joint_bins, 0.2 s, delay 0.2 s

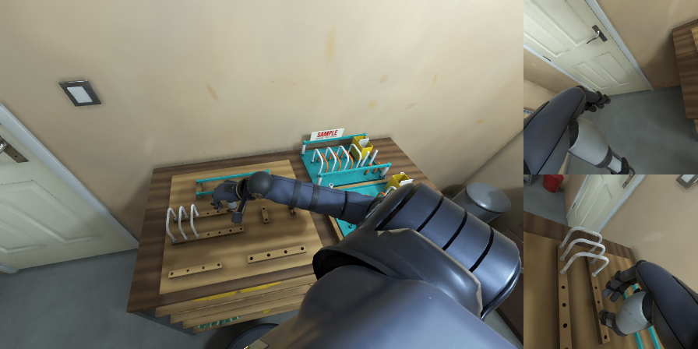R joints 5 44 -26 113 32 -50 11, 487 -216 136, 13 4 -99, 89 43 14, 18, tips 15 31 124, 23 64 126, 6 64 126, -10 40 66, -22 40 59. L joints 24 62 9 141 67 -107 42, 392 317 430, 0 0 -100, -100 0 0, 96, tips 15 12 123, 21 -106 124, 4 -106 125, -13 -107 122, -28 -104 102. Torso joints 849. Base. Head -41 49. Camera 109 -52 758, 50 -44 -75, -66 -75 0

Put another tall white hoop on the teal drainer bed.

160 114 109 95 178 121 66 47 128 128 128 128 128 128 128 128 128 128 128 128 128 128 128 128 128 128 128 128 128 128 255 128 128 128 128 128 128 128 128 128 128 128 128 128 128 128 128 128 128 128 128 128
